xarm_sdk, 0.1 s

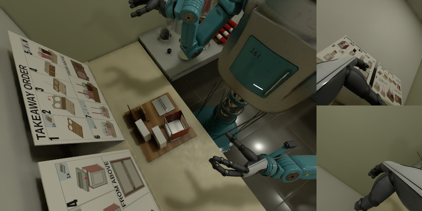R 405 -435 503, 90 -41 -16, -43 -88 -17, 82, tips 15 -2 124, 21 95 126, 4 96 125. L 460 135 384, 25 -97 4, -90 -24 -37, 96, tips 15 12 123, 21 -106 124, 4 -106 125. Base. Camera 671 111 883, -24 -37 -90, -81 58 -2
right.set_servo_cartesian([404.6, -434.9, 502.5, -133.5, -76.4, -71.8])
right.set_gripper_position(725)
right.move_thumb(15.3, -1.9, 124.4)
right.move_index(21.1, 94.5, 125.6)
right.move_middle(4.1, 95.5, 125.3)
left.set_servo_cartesian([460.4, 134.6, 383.9, -83.6, -68.1, -171.7])
left.set_gripper_position(850)
left.move_thumb(15.1, 11.9, 123.1)
left.move_index(21.2, -105.6, 124.3)
left.move_middle(4.1, -106.1, 125.3)
base.move(0.0, 0.0, 0.0)

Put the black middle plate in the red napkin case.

right.set_servo_cartesian([423.4, -423.1, 476.4, -146.3, -73.9, -51.4])
right.set_gripper_position(539)
right.move_thumb(15.3, 10.1, 124.4)
right.move_index(21.1, 83.5, 125.6)
right.move_middle(4.1, 83.5, 125.3)
base.move(-0.2, 0.3, 0.0)
